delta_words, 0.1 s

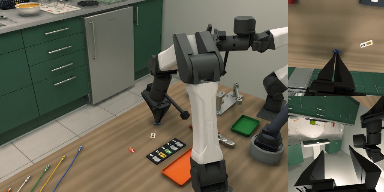R 195 414 1041, -99 9 10, -6 33 -94, 75. L 54 616 880, -20 95 26, -80 -1 -60, 5. Camera 630, 0 50 87, 100 0 0

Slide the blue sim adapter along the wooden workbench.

R right 0 L left 4 away 3 cw 7
